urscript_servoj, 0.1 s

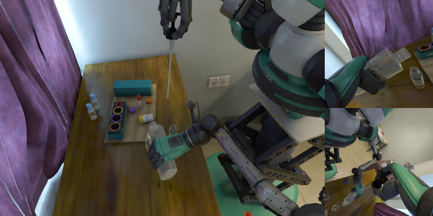R joints 130 47 -86 95 149 -81 -64, 399 -63 1247, 18 23 -96, -47 87 12, 23, tips 14 25 124, 24 63 125, 5 63 125, -10 43 56, -22 42 51. L joints 68 40 -89 122 -1 -78 99, 501 29 870, 42 -15 -90, -91 -9 -41, 11, tips 16 -23 123, 29 -54 126, 6 -43 124, -12 -48 122, -27 -63 109. Torso joints 238. Base. Camera 548 428 1508, -15 -68 -72, -96 27 -6
servoj([2.2680, 0.8203, -1.5021, 1.6505, 2.5952, -1.4105, -1.1172]) # right
rq_move(195) # right
set_thumb([0.014, 0.025, 0.124]) # right
set_index([0.024, 0.063, 0.125]) # right
set_middle([0.005, 0.063, 0.125]) # right
set_ring([-0.010, 0.043, 0.056]) # right
set_little([-0.022, 0.042, 0.051]) # right
servoj([1.1818, 0.6924, -1.5616, 2.1273, -0.0241, -1.3677, 1.7330]) # left
rq_move(226) # left
set_thumb([0.016, -0.023, 0.123]) # left
set_index([0.029, -0.054, 0.126]) # left
set_middle([0.006, -0.043, 0.124]) # left
set_ring([-0.012, -0.048, 0.122]) # left
set_little([-0.027, -0.063, 0.109]) # left
set_torso([0.238])
set_base([0.000, 0.000, 0.0000])

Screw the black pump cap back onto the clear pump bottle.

servoj([2.2704, 0.8197, -1.5010, 1.6486, 2.5957, -1.4129, -1.1160]) # right
rq_move(235) # right
set_thumb([0.017, 0.051, 0.115]) # right
set_index([0.021, 0.049, 0.120]) # right
set_middle([0.006, 0.052, 0.121]) # right
set_ring([-0.010, 0.043, 0.055]) # right
set_little([-0.021, 0.042, 0.051]) # right
servoj([1.2061, 0.8304, -1.5202, 2.1712, 0.1292, -1.0597, 1.7353]) # left
rq_move(255) # left
set_thumb([0.018, -0.050, 0.116]) # left
set_index([0.019, -0.035, 0.119]) # left
set_middle([0.005, -0.039, 0.121]) # left
set_ring([-0.011, -0.044, 0.120]) # left
set_little([-0.027, -0.063, 0.108]) # left
set_torso([0.237])
